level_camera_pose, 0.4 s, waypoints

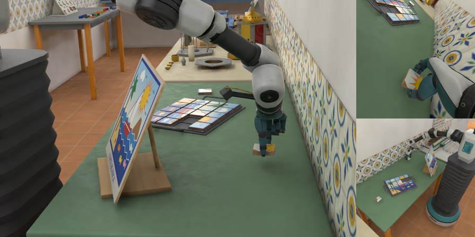R 208 485 1233, 1 100 0, 23 0 97, 51, tips 15 14 124, 24 80 125, 6 80 125, -10 40 59, -21 40 53. Base. Camera 1341, -1 31 95, 100 4 0
R552621558501600500523500597051t500500500i500500500m500500500r500500500l500500500 B500500500

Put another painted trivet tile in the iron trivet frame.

R539619580500600500500500600036t501514498i500493499m500493498r500501498l500501498
